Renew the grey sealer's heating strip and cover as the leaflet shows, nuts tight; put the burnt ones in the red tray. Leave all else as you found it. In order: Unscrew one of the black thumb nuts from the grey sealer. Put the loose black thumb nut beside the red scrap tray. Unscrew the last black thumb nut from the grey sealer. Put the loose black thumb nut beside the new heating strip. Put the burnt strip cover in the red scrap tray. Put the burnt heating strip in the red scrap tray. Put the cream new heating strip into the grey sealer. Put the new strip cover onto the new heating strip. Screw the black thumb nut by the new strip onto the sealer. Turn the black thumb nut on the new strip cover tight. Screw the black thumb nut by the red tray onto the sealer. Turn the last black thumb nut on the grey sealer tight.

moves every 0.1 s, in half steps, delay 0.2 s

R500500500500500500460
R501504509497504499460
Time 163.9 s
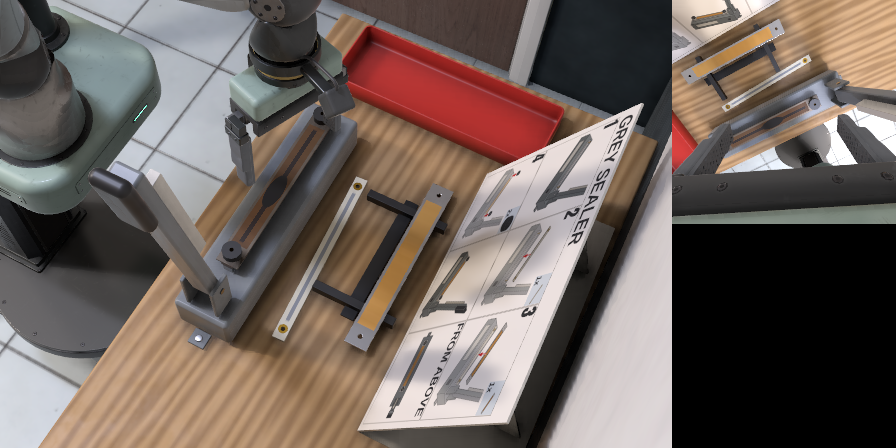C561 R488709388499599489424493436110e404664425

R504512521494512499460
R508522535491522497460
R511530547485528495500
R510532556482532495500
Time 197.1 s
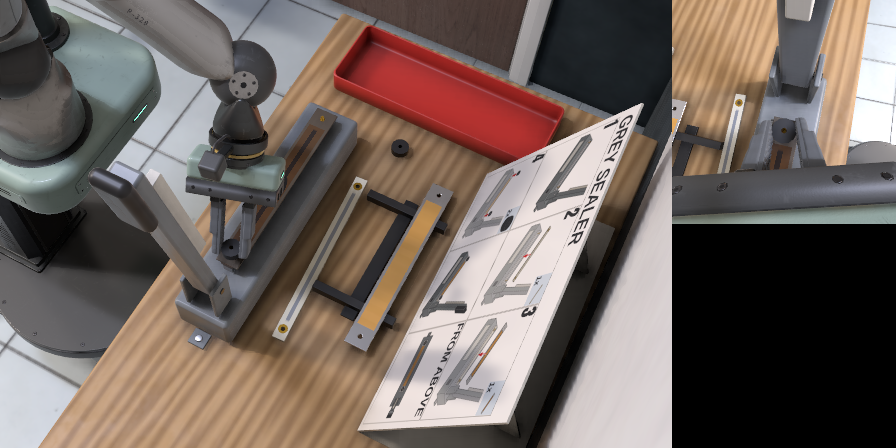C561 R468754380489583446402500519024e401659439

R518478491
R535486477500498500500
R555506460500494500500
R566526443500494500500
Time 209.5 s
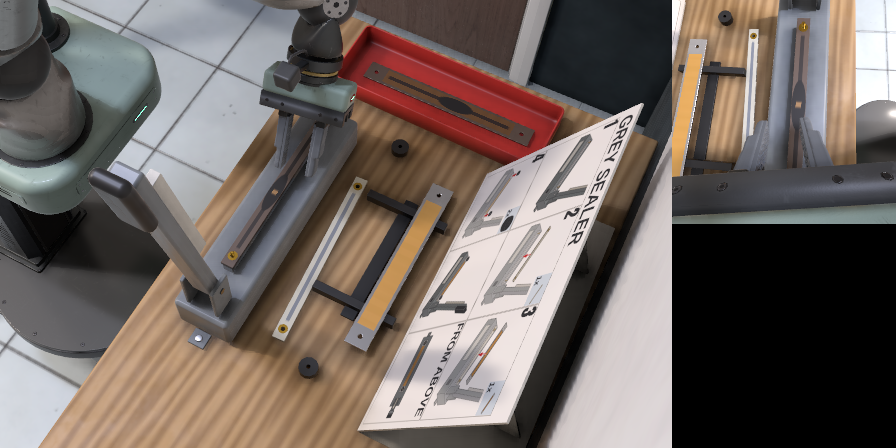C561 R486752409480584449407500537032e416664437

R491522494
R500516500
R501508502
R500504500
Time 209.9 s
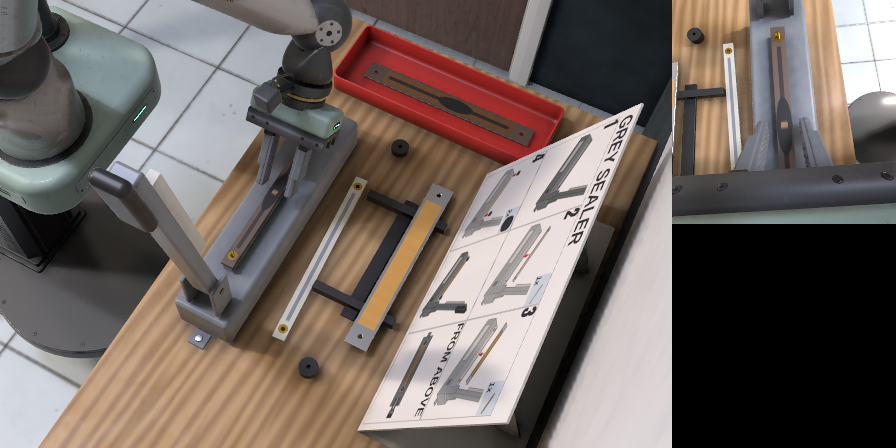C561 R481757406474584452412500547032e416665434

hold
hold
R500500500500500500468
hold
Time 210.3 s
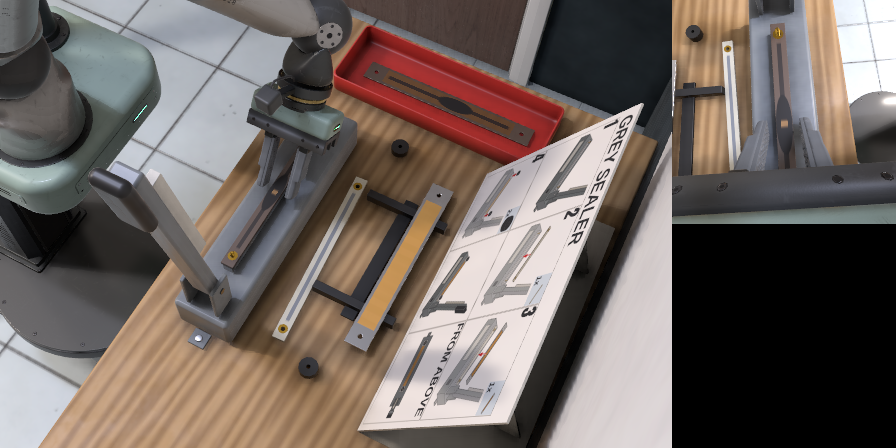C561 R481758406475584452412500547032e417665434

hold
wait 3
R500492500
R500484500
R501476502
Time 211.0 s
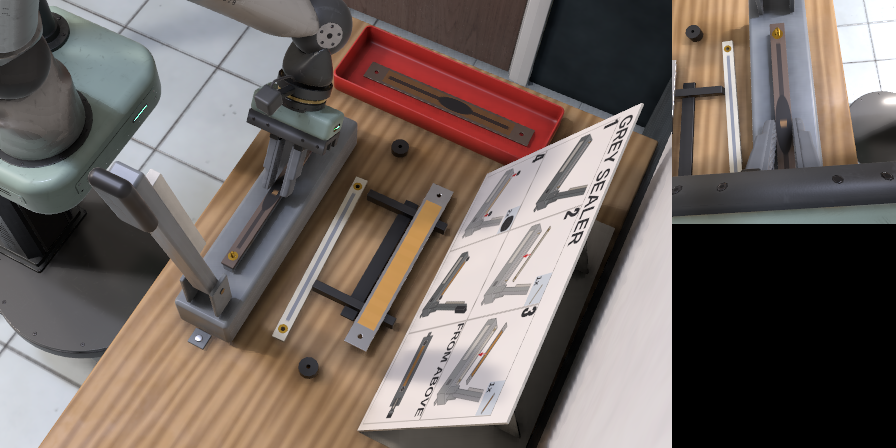C561 R481758406474584452412500547017e416665434

R504470502500498500500
R516470511501486502500
R533476522501472502500
R547488532500466500500
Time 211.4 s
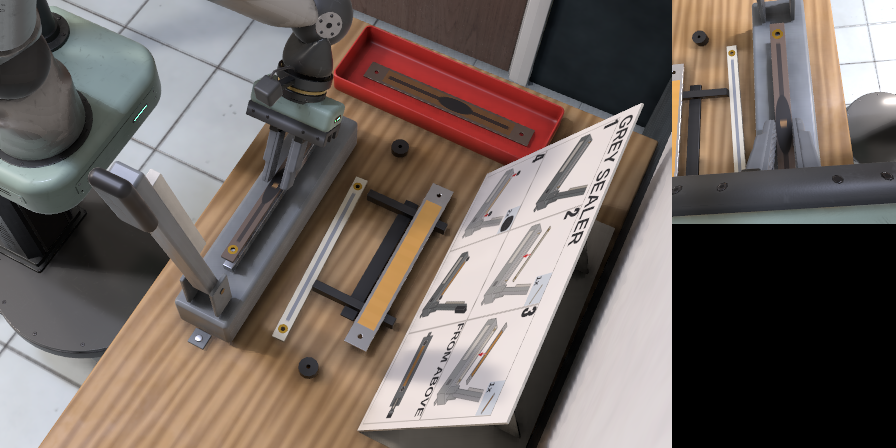C561 R482752406476584451411500545017e414664436

R553498537499464498500
R557504540499462498500
R557508540500462500500
R557510540500462500500
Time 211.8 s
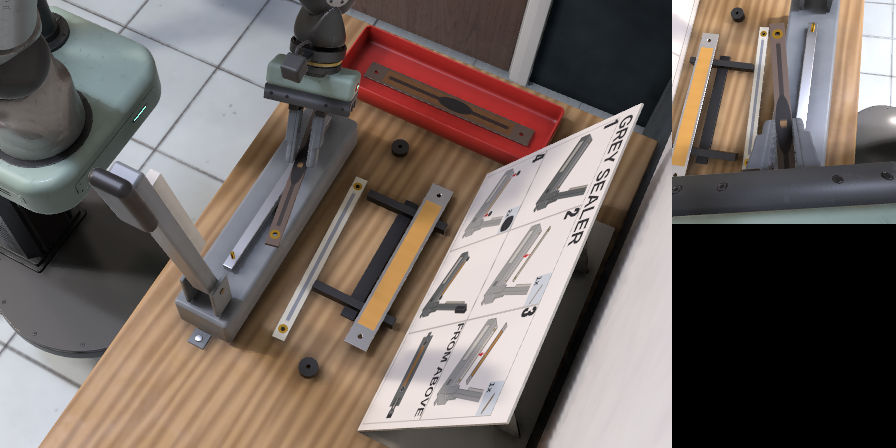C561 R491750412487584447403500524017e416664437

R557510540500462500500
R555512541500462500500
R555512541500462500500
R555514541502462499500e521514489
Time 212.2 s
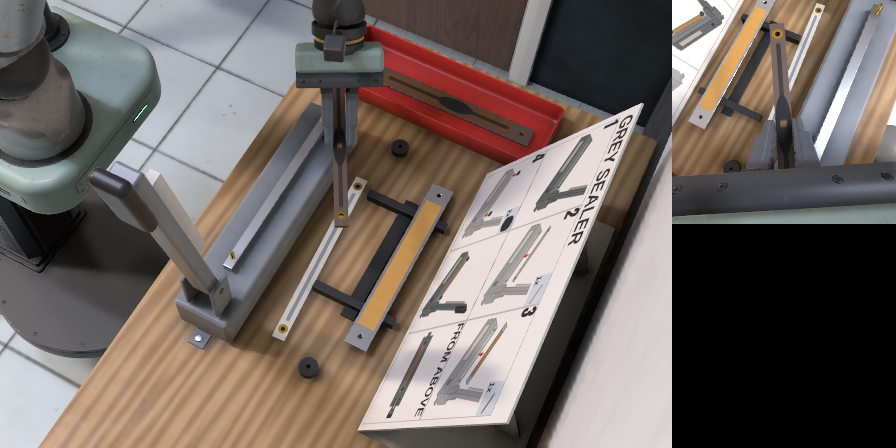C561 R505752422504584445400499491017e422667436

R555514541501462497500e523514488
R555514541499462498500
R556514542500462500500
R555516541500462500500
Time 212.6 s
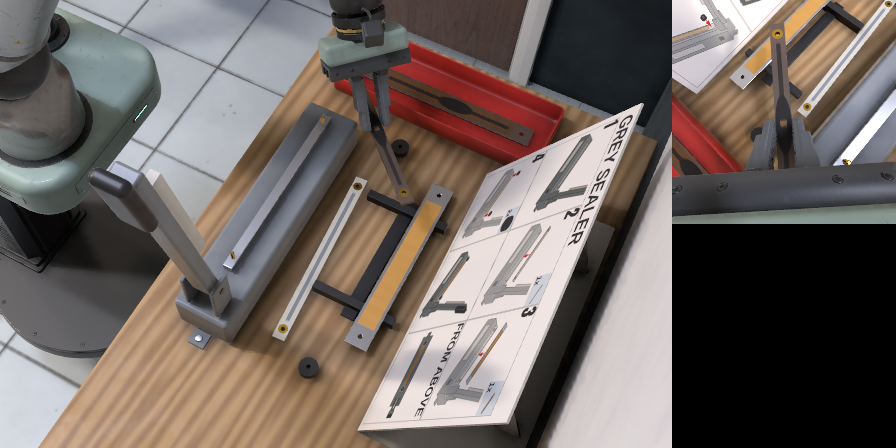C561 R516755430519584449406500466017e426669435

R553514542502462499500
R554514544502462499500
R553516542500462500500
R553516545500462500500
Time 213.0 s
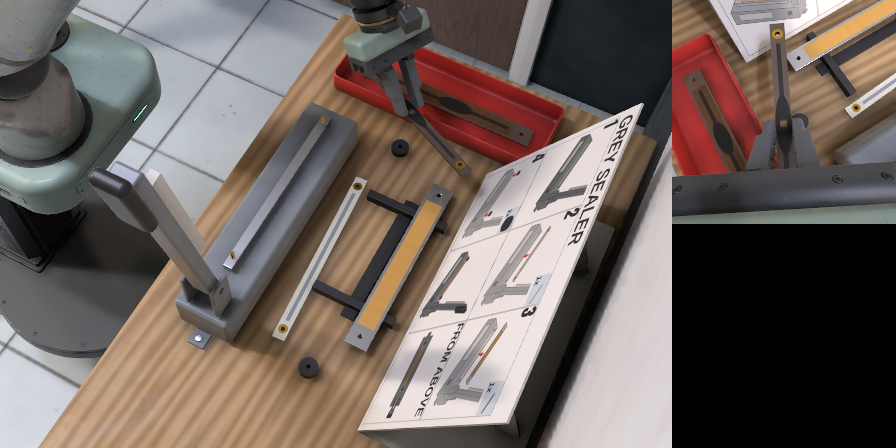C561 R530758441534584458423500437017e434674433

R550514544502462499500
R543510534501468497500
R532508527499478498500
R517504515500488500500e512514490
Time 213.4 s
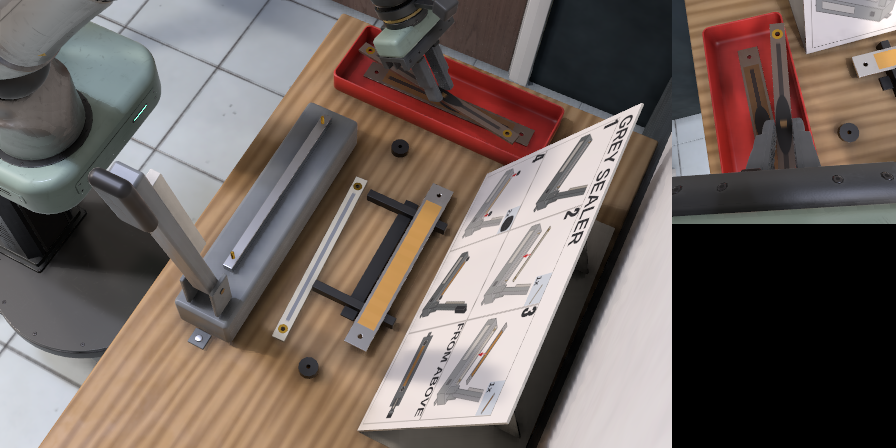C561 R542762450545584469444500417017e440679431

R505502504
hold
hold
R499520503500498500500
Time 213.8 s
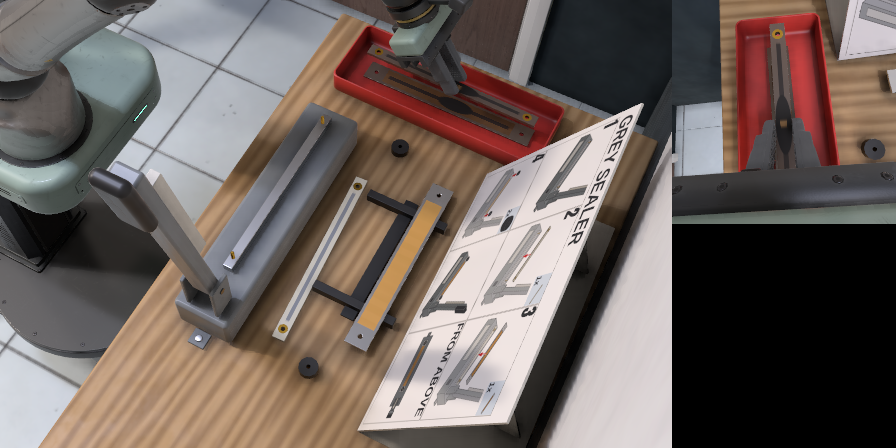C561 R545763453547584473451500413017e442681430

R500538504
R501542502
R500534500
R499524498
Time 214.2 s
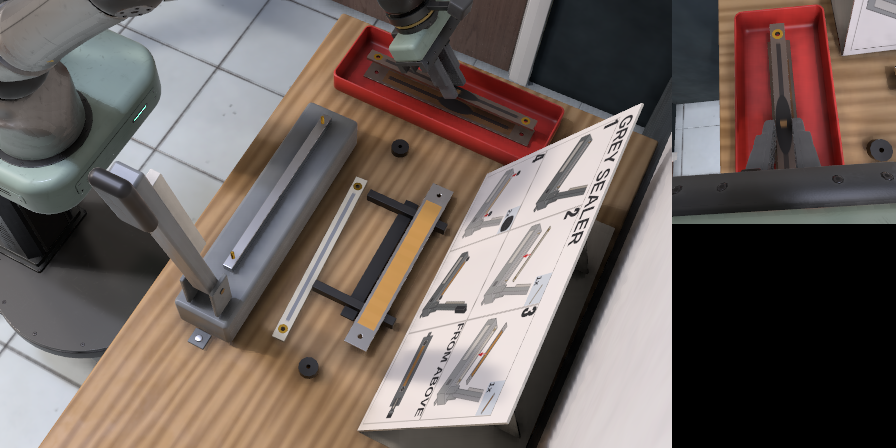C561 R545767454547584473451500413017e444682430

R500512500
R498504501
hold
hold
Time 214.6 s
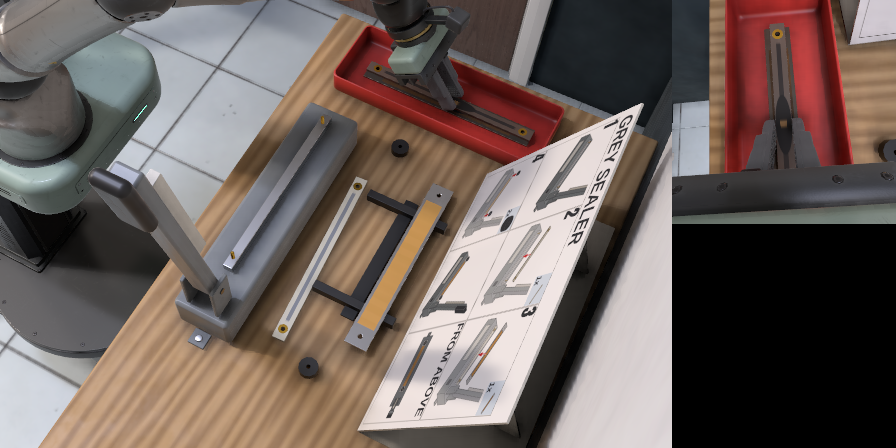C561 R545773453548584473451500413017e446684430

hold
R500500500500500500515
hold
hold
hold
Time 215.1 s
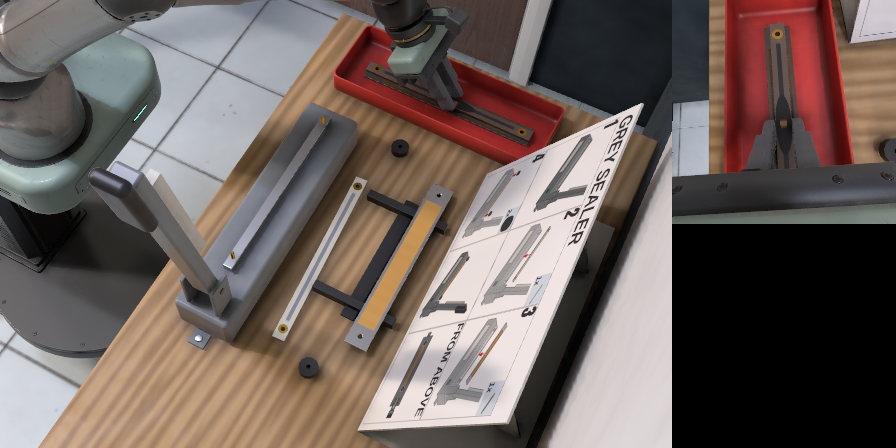C561 R545773453548584473451500413029e446684430

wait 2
R500486500
R499472498500502500500
R491458487500512500500
R482454471503526501500
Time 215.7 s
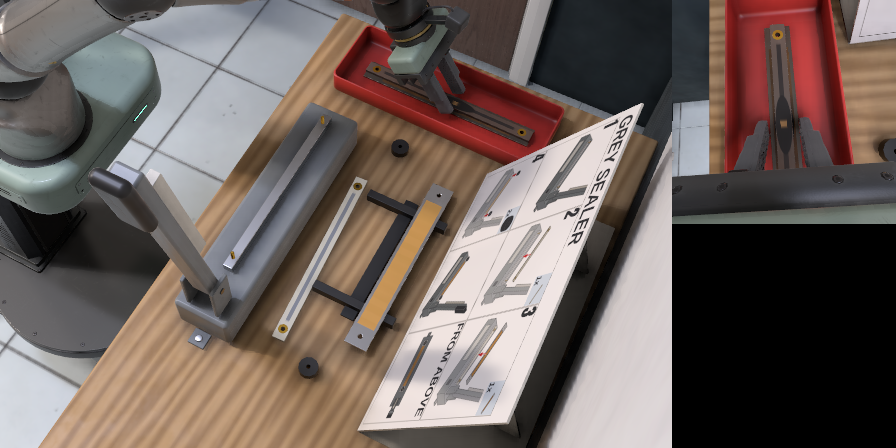C561 R545771453548584473451500413032e444683430

R471458455503534501500
R463466443500536500500
R458474439500538500500e469480496
R455480438501538502500
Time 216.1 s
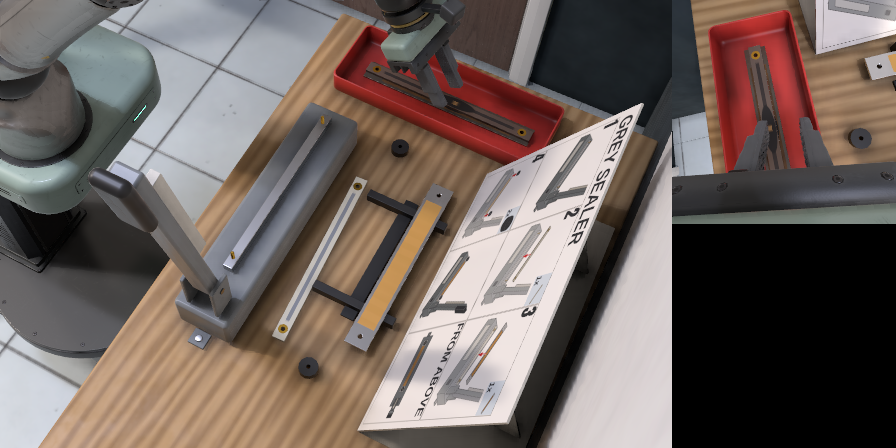C561 R541762447542584467437501422032e440679431

R453486435501536502500
R453490435501536502500
R455492434503538501500
R453494435503538501500
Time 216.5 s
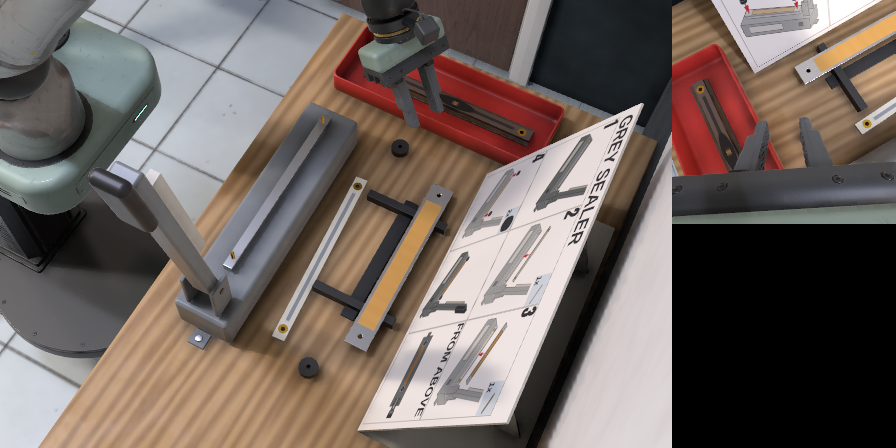C561 R529757432530585456416501446032e432674430

R453496438501536502500
R454498437501536502500
R454500437501538502500e487498487
R452502436501538502500e487500484
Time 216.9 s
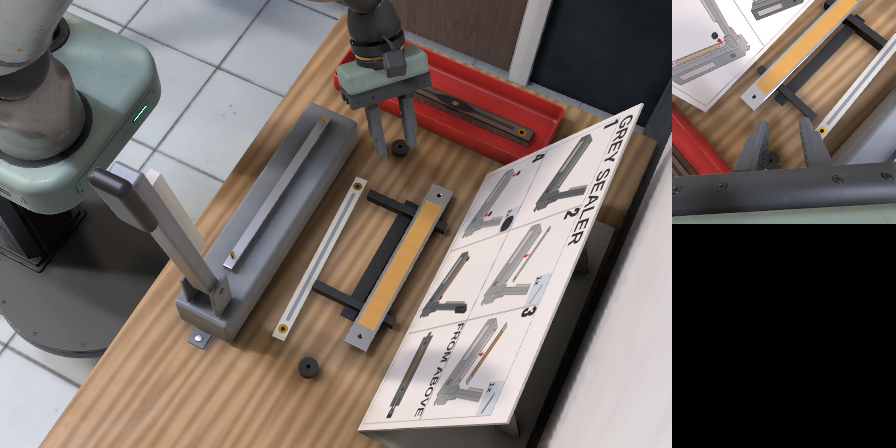C561 R519756417516586451404502472032e427671430

R453504438501536502500e489498486
R454504439501536502500
R454508437501538502500
R455512441503536501500
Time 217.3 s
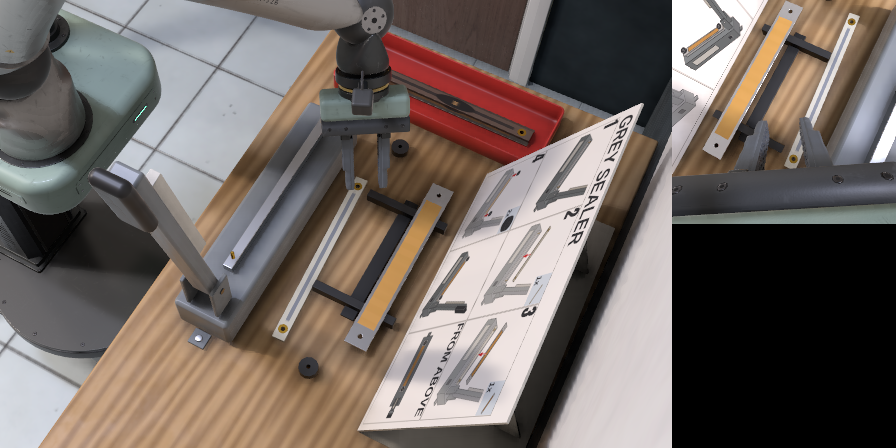C561 R508756403501586449400501501032e424671426

R455516441503536501500
R457520444501536502500
R467524457501530502500
R477520472500520500500
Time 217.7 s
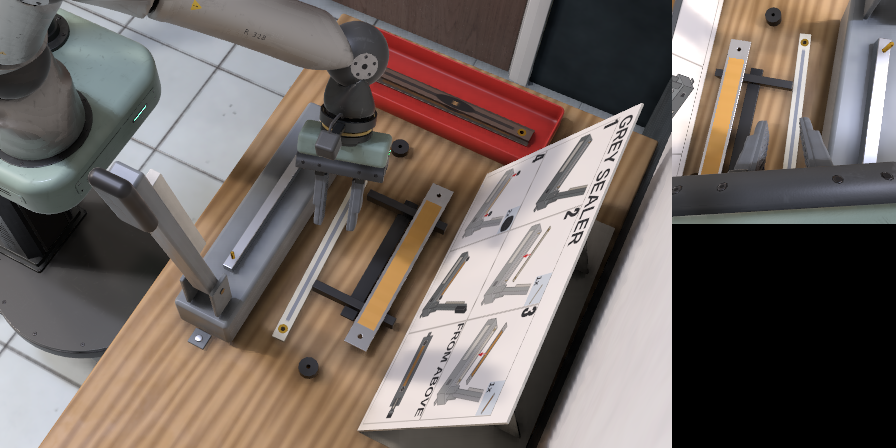C561 R498760390486587453404500529032e424672423

R489512486500510500500
hold
hold
hold
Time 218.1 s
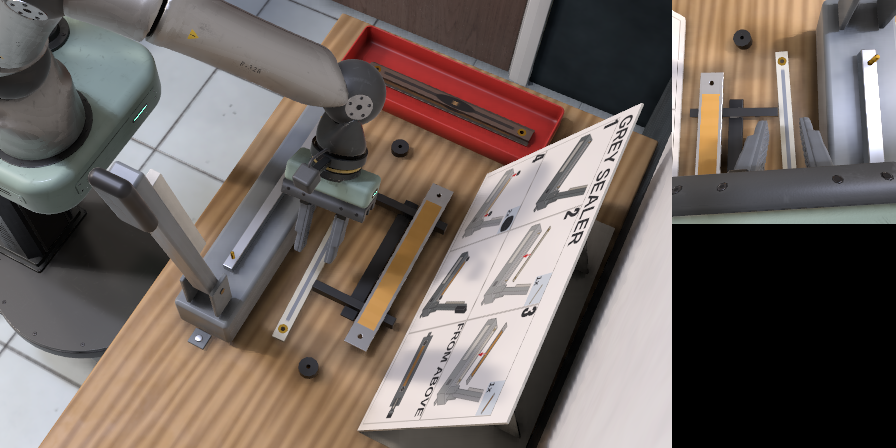C561 R494763384480587456409500542032e424673421

hold
R498518501
R498538501
R499544498
R500540500
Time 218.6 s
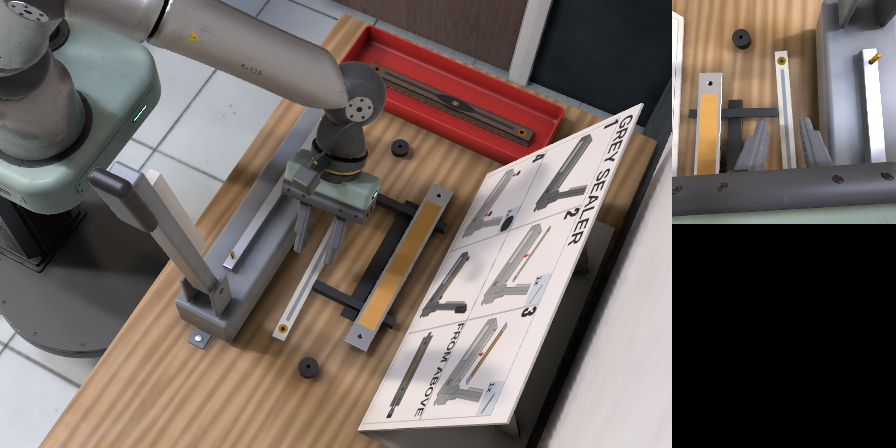C561 R493765385480587456409500542032e425674420

R498530501
R500516500
R499506498
R500504500
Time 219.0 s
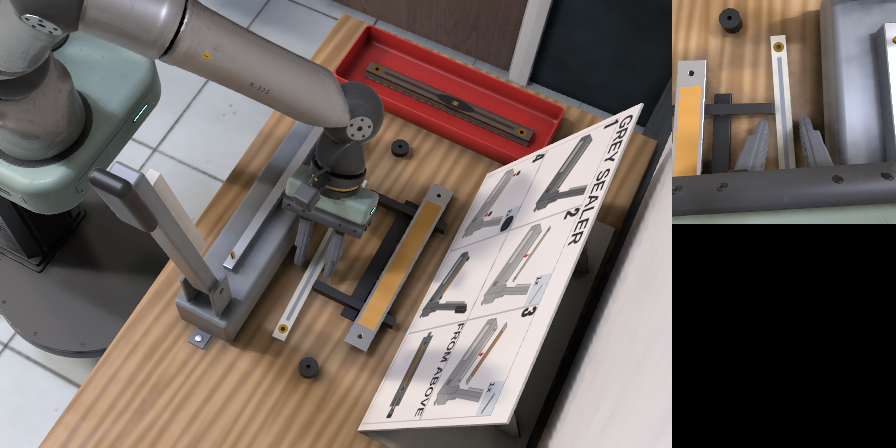C561 R493773385479587456409500542032e428676418

hold
hold
R500500500500500500468
hold
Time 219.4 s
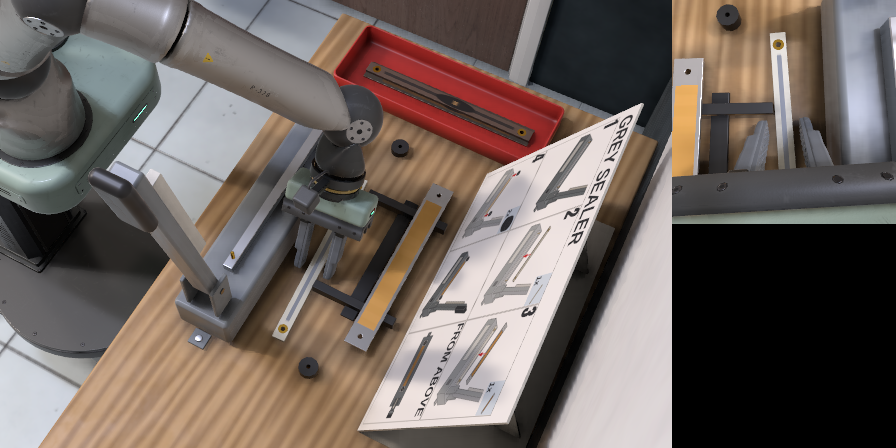C561 R493774384480587456409500542032e428677418

hold
hold
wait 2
R500478500e490496499
R500454500
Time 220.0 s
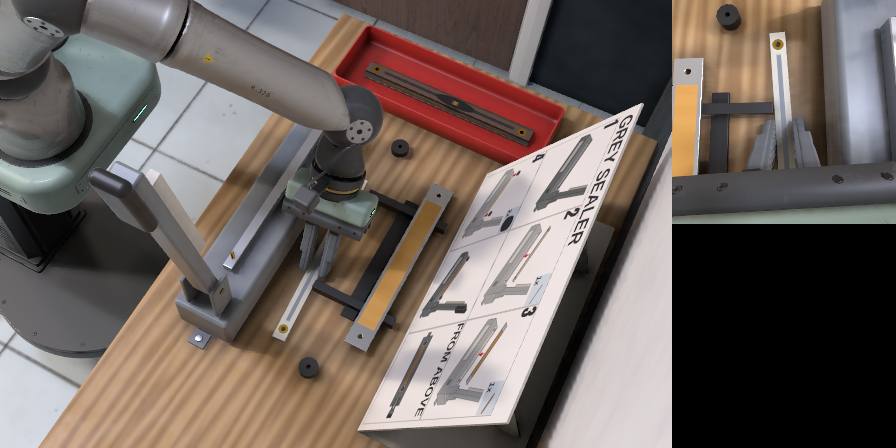C561 R493774384480587456409500542017e428677418

R499432498
R498420504
R486428519500504500500
R471444536498506501500
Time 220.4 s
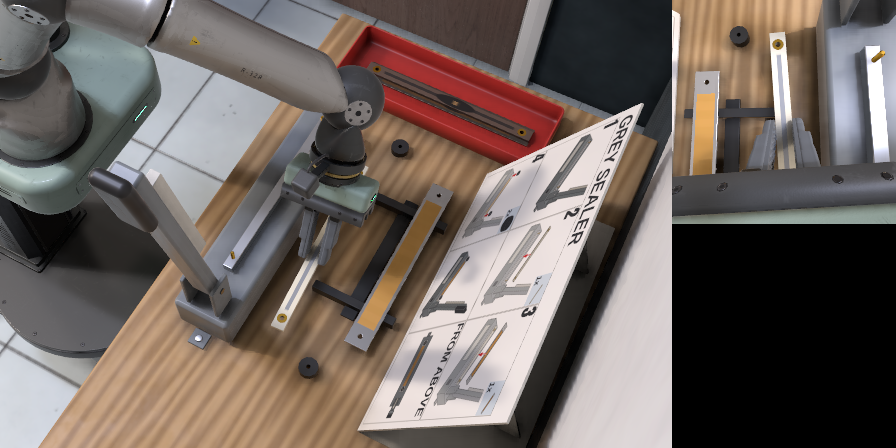C561 R493763385480587456409500542017e425674420

R455456553498506501500
R449464564500506500500
R453482559
R463500545501504502500
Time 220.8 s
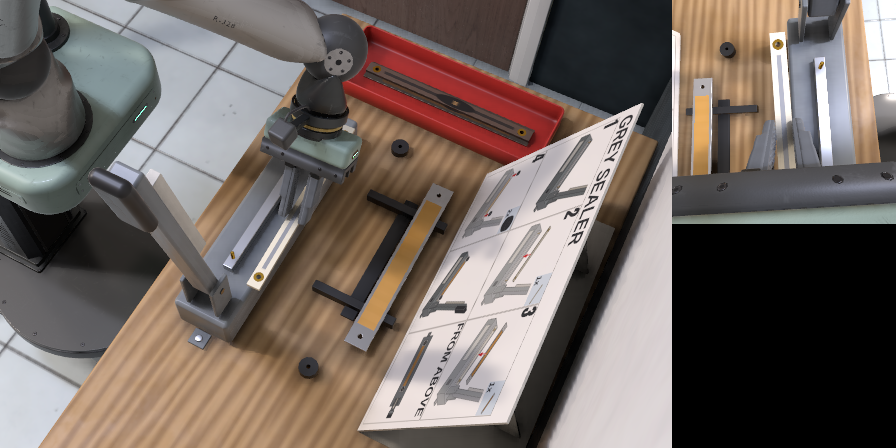C561 R486751394478587456411501545017e417667429

R479512526
R494516509
hold
R500504500
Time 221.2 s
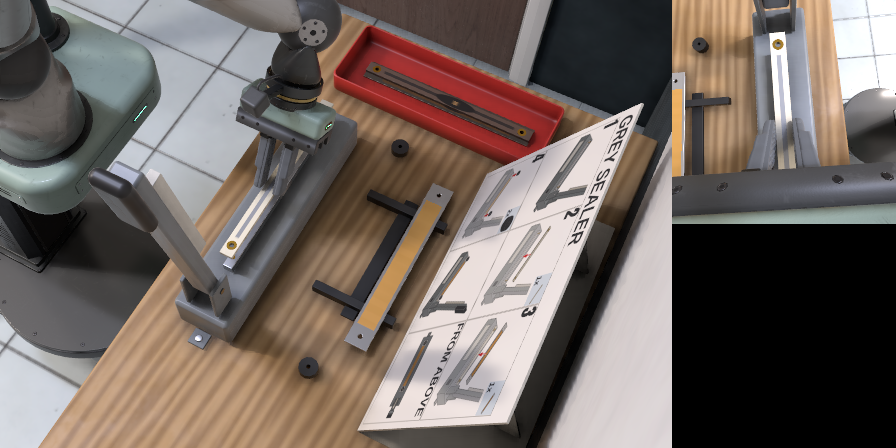C561 R479752402477587456412500547017e411663436

R500500500
hold
hold
R499502498
R499506498
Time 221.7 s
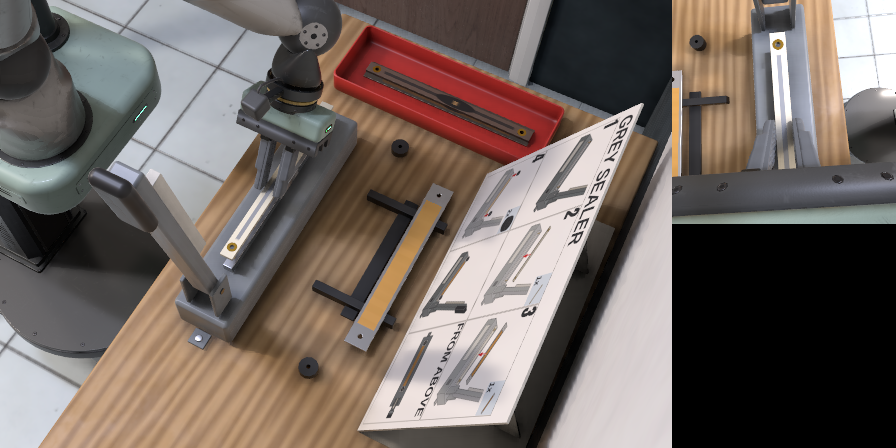C561 R479752402477587457412500547017e411663436

R499508498
R500510500
R500514500
R500516500
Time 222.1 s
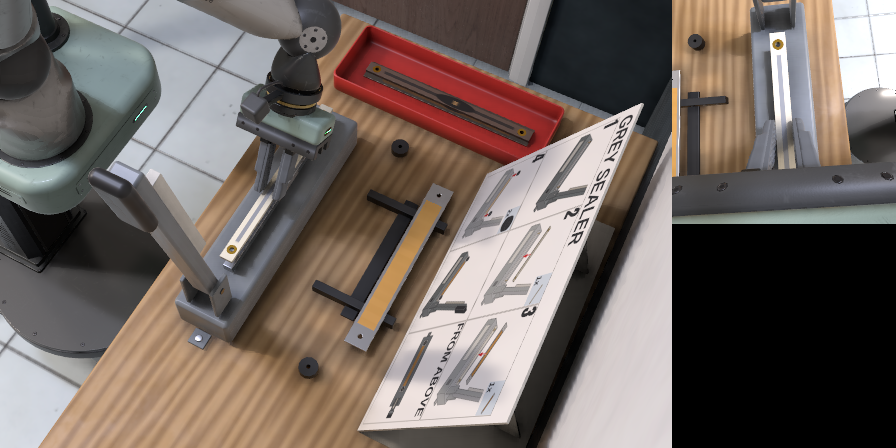C561 R479753402477587457412500547017e411663435

R500516500
R500514500
R500508500
hold
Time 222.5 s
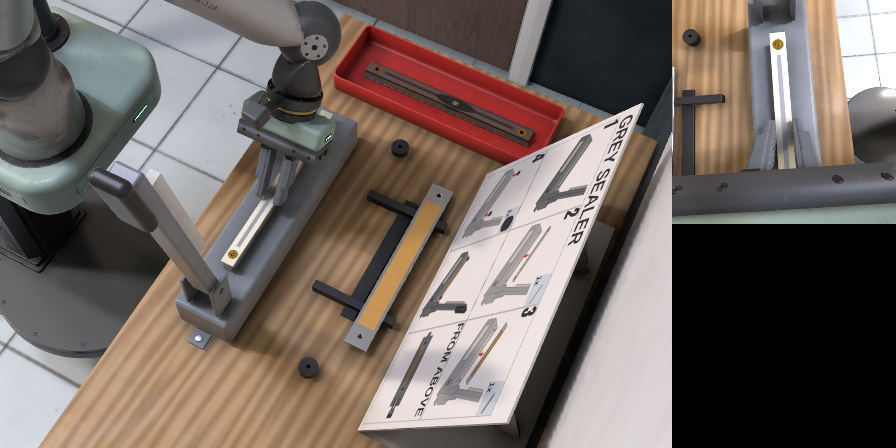C561 R479757402477587457412500547017e413664434

hold
R500500500500500500515
hold
hold
hold
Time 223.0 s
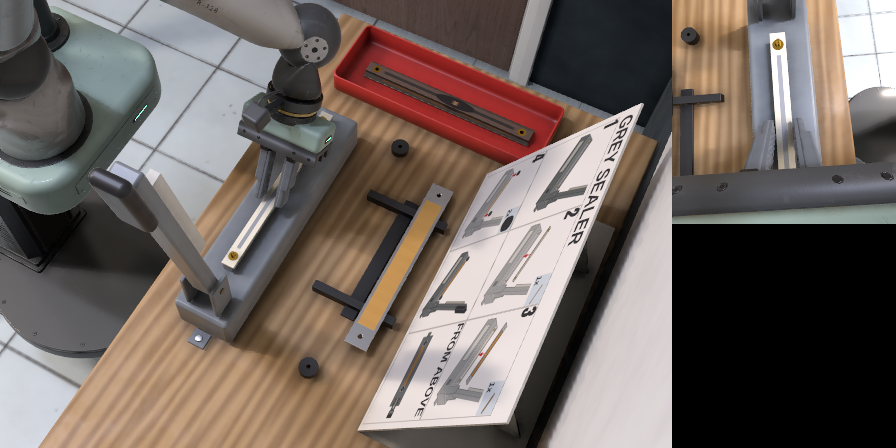C561 R479757402477587457412500547032e413664434

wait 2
R500488500
R503478498500500500515
R524478485498500501500e512508482
R549482469497500502500
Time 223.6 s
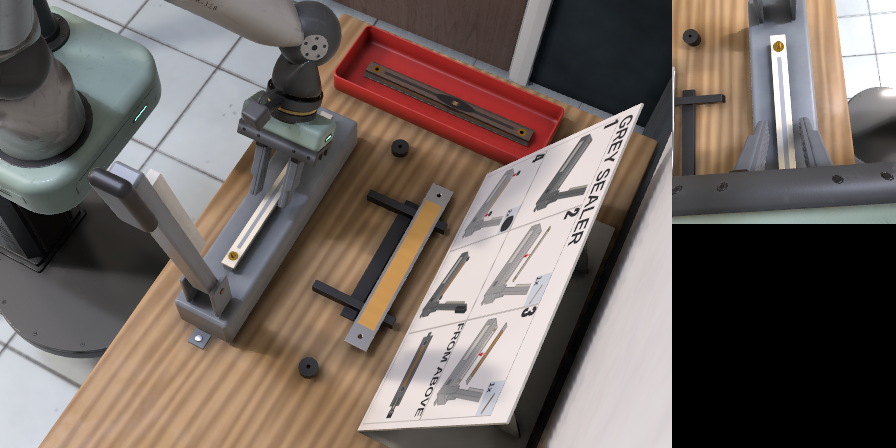C561 R479756402477587457412500547033e412664434

R569494456495500503500
R580502451494500502500
R584510446494500502500
R584514446492500503500
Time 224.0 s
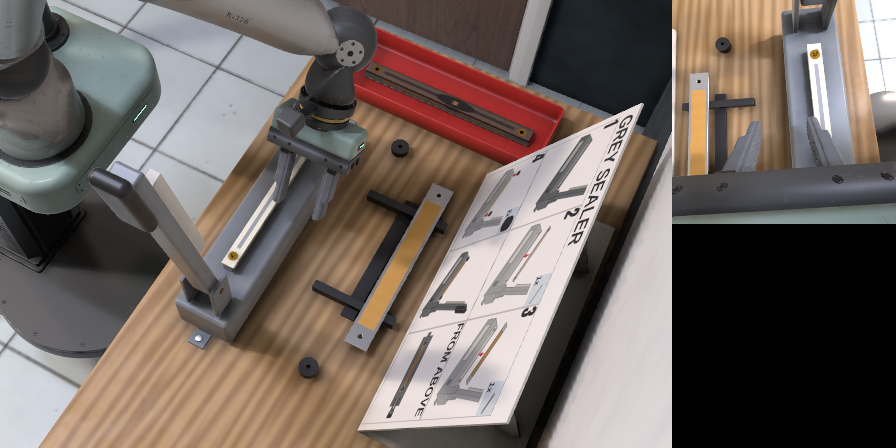C561 R491753394475585454412500547047e419668428

R584520446492500503500
R581522448494500502500
R567524457494500502500
R549524469494498502500e546552487
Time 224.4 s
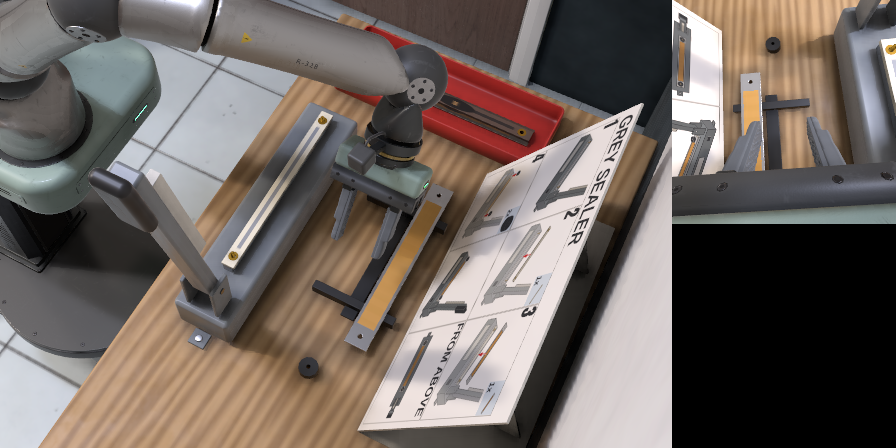C561 R509756382473583451412500548047e437681420

R526514485
R508504495
hold
hold
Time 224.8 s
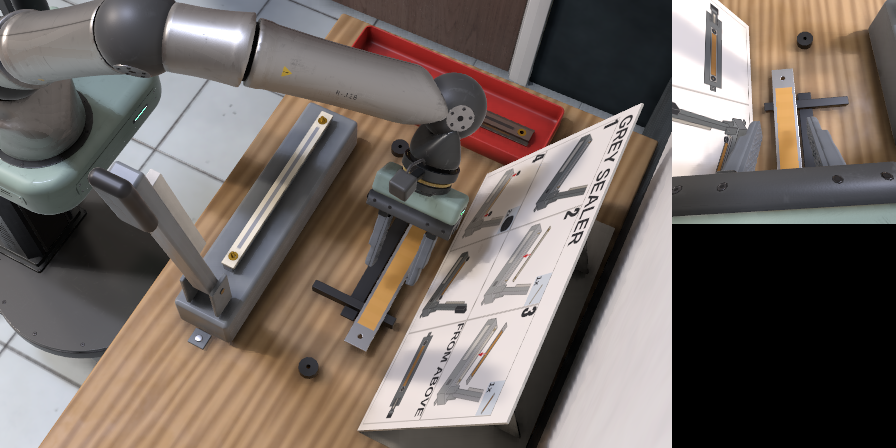C561 R518760376472581448412500547047e447692417

R498520501
R497538502
R496544500
R497540499
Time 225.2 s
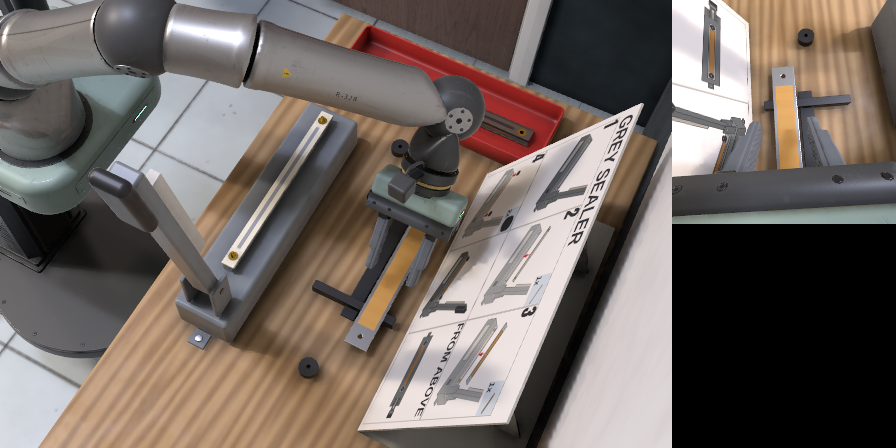C561 R518763376472581448412500547047e447692417

R500530500
R501518502
R500508500
hold
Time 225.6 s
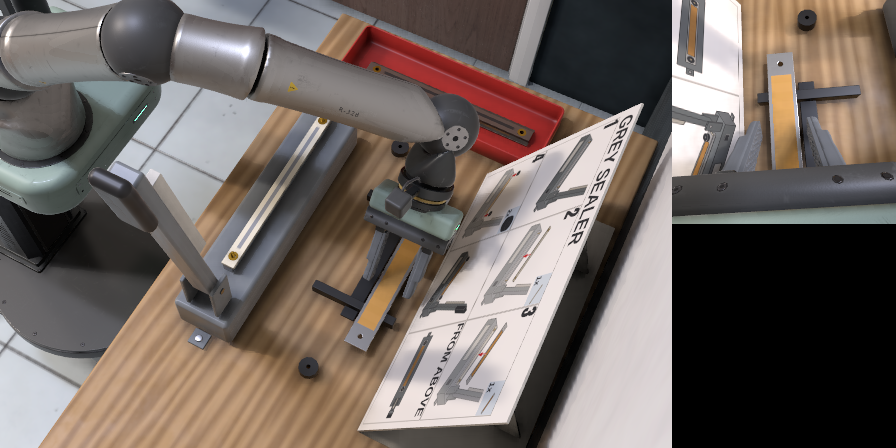C561 R518771377473581448412500547047e448695416

hold
R500500500500502500460
R500500500500502500460
R500500500500500500460
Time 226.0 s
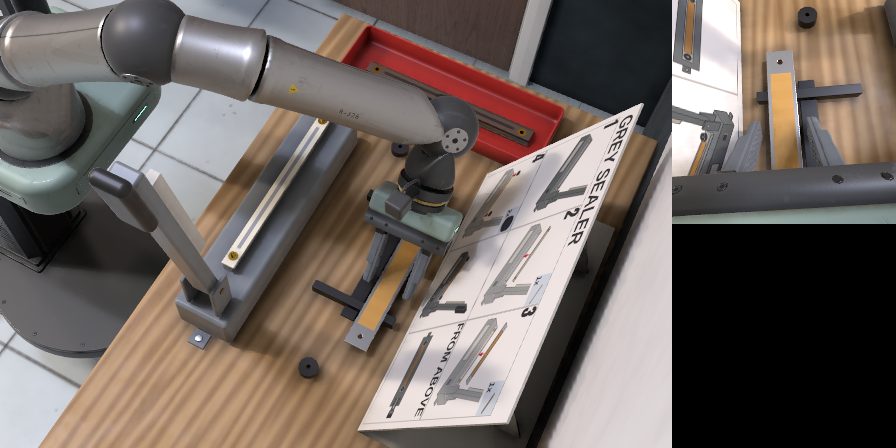C561 R518771376472581448412500548045e449695416

R500500500500500500490
R500500500500500500490
R500500500500500500490
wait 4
R500488500
R497474502
R477462512
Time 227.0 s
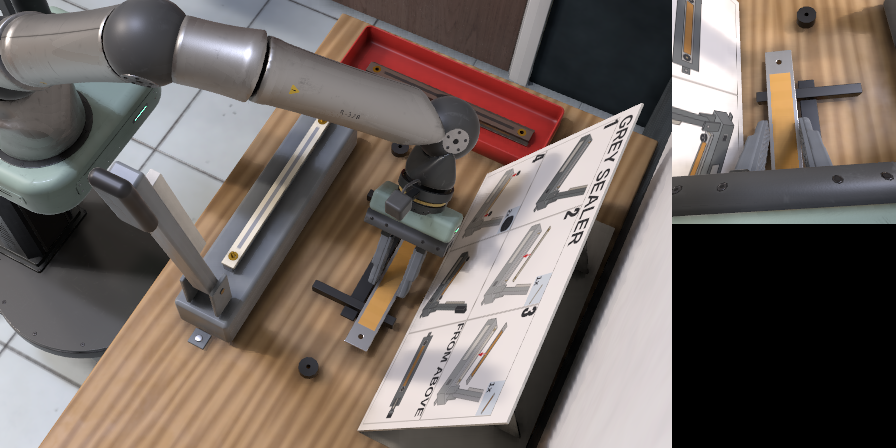C561 R518772376472581448412500548031e449695416

R456458524
R436454534e442438514
R424456542e431432518
R417458544e427432528
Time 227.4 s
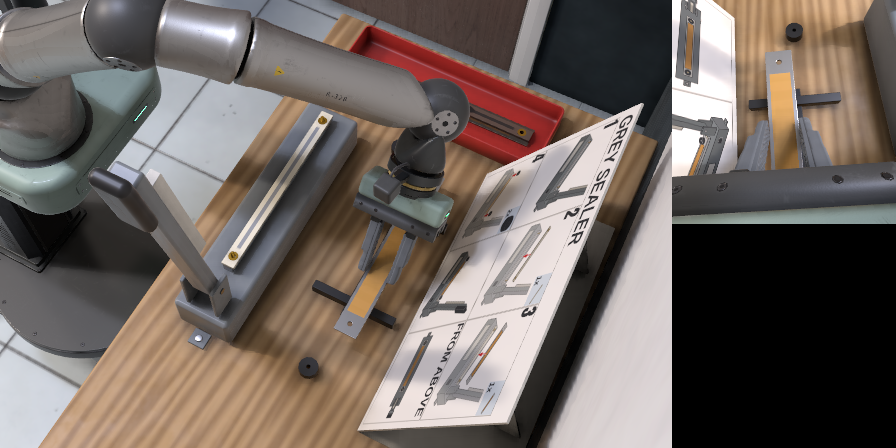C561 R513764379472581448412501548031e443688418

R416462547501500502500
R415464545
R416468547
R424482542
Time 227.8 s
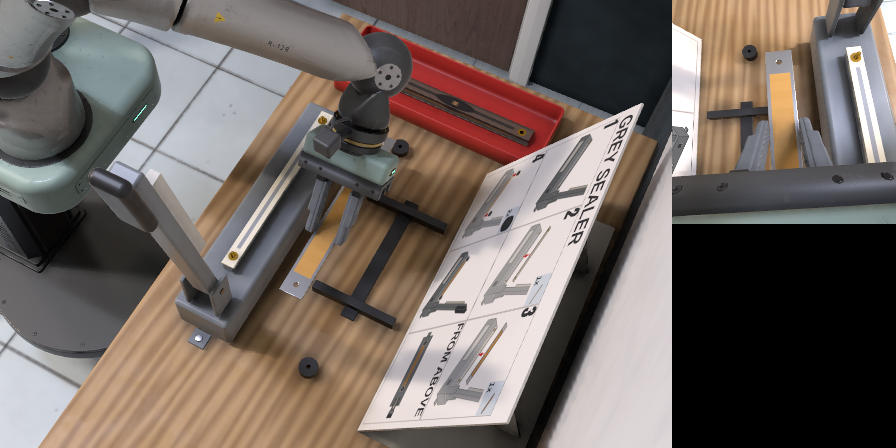C561 R493754390473581448412501547031e423670427

R440496532
R467508519
R490512507
R500510500
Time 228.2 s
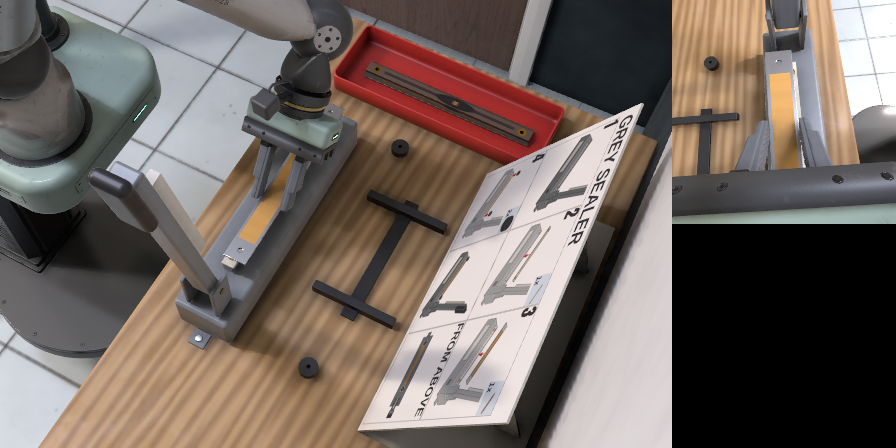C561 R478751398472581448412500547031e414664434

hold
hold
hold
R500502500
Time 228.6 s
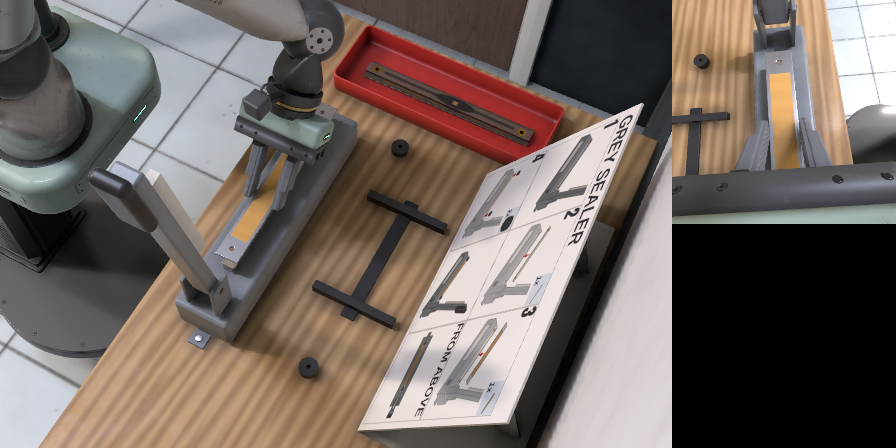C561 R477753399472581448412500548031e413664435

R499504498
R499508498
R500510500
R501510502
R500510500
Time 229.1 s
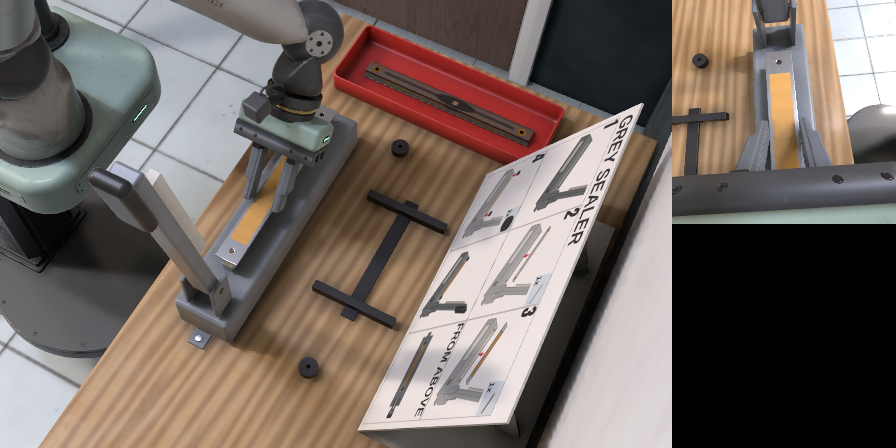C561 R477754398472581448412500548031e414664434

R500510500
R500510500
hold
hold
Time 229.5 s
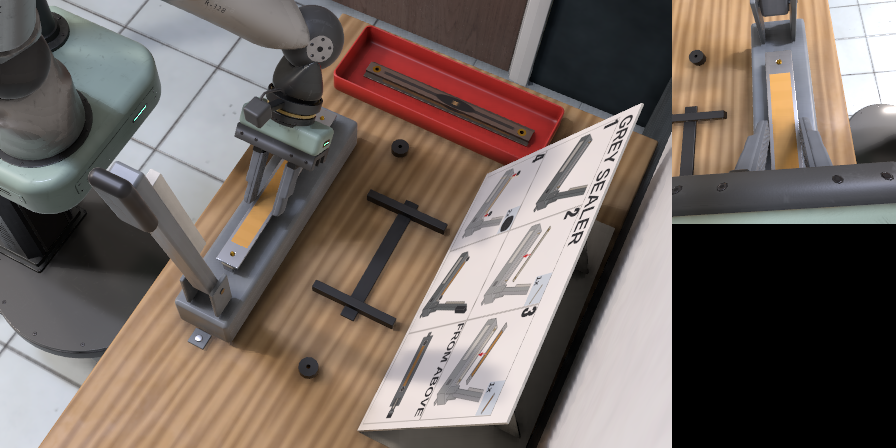C561 R477756398472581448412500548031e415664434

hold
R500500500500500500515
hold
hold
hold
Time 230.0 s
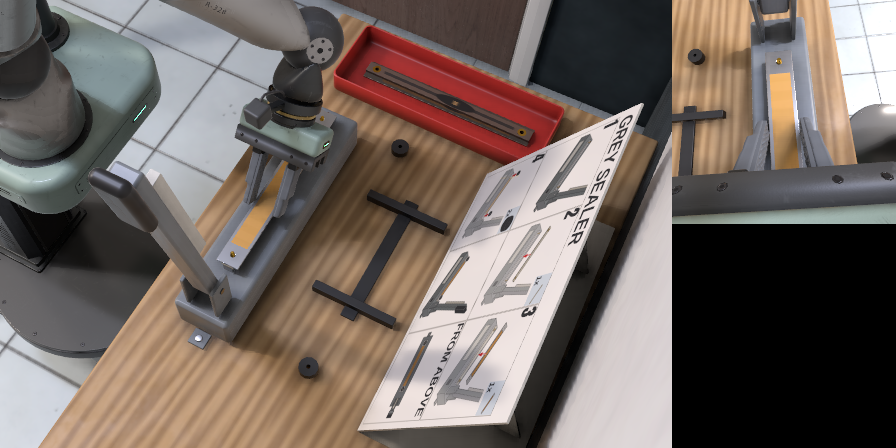C561 R477757398472581448412500548046e415664433

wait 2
R500488500
R502478496500500500492
R506476477500496500500
R515482453502488499500
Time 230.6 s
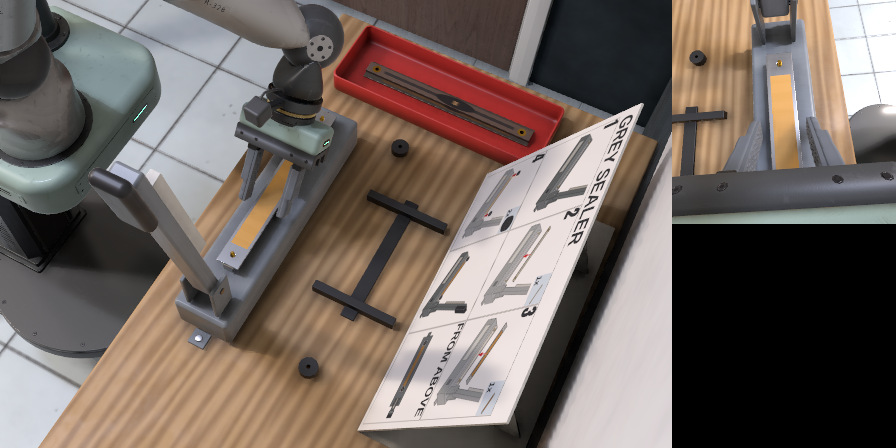C561 R477755398472581448412500548042e414664434

R522490431502484499500
R527500416502480499500
R528508411502480499500
R526512412502480499500e506520453
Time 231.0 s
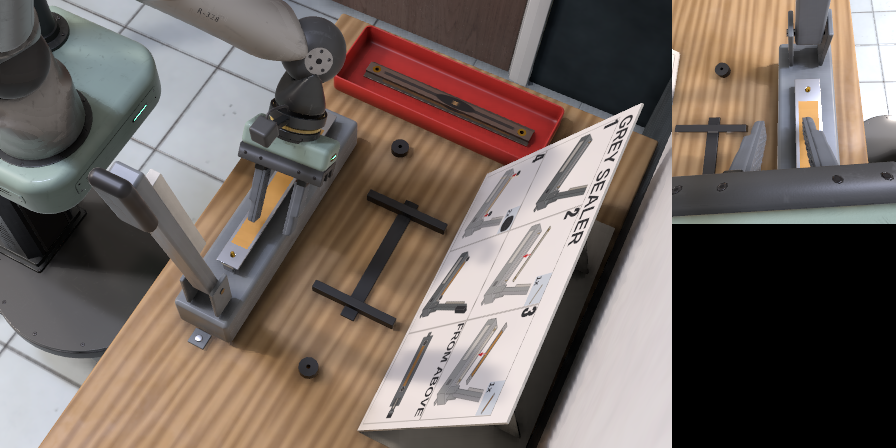C561 R481752386477582447408500539038e413664432

R527518413502478499500
R527522413502478499500
R528530418502480499500
R525538424502480499500
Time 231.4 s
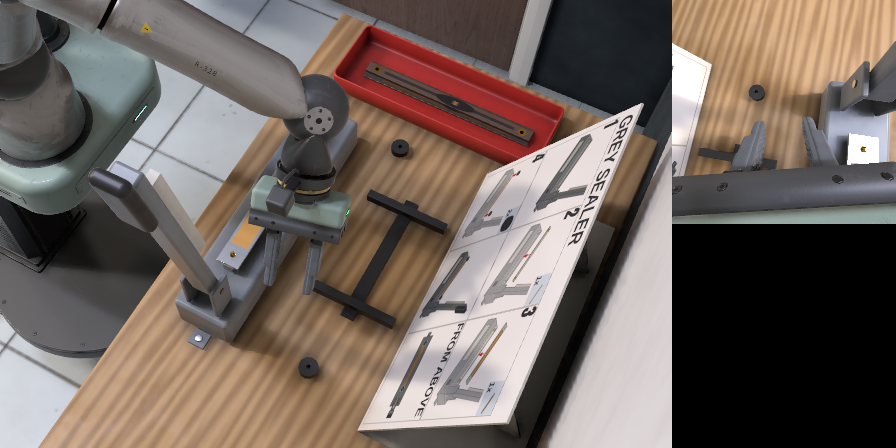C561 R487755366486583445403500524038e415669422

R519538445501482497500
R513534465501488497500
R506520484
R502508496500498500500
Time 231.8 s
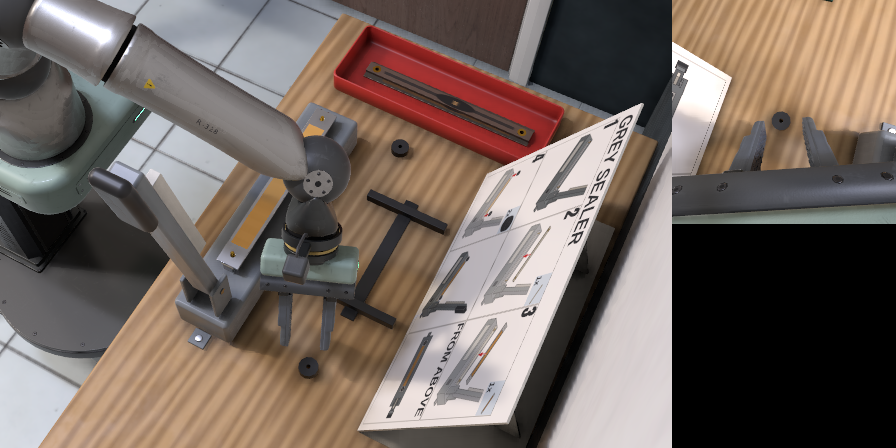C561 R492764351495584445401500510038e418675411

hold
hold
R500530493
R500558486500502500500
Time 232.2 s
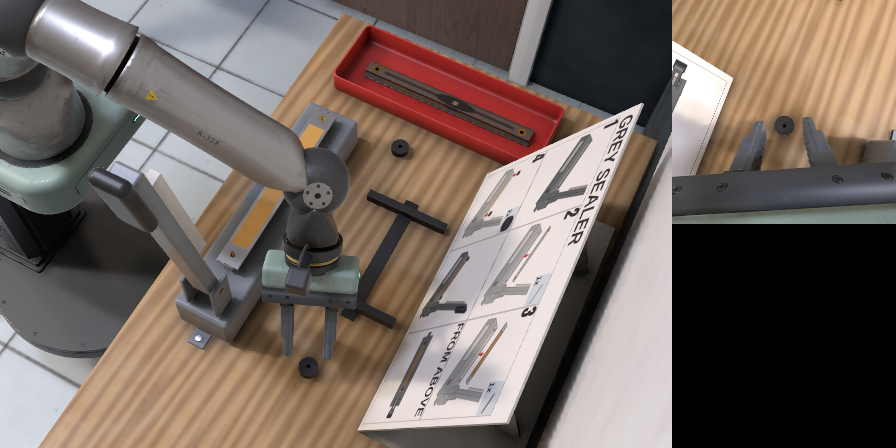C561 R492765351495584445400500509038e418676411

R500550488
R500522496
hold
hold
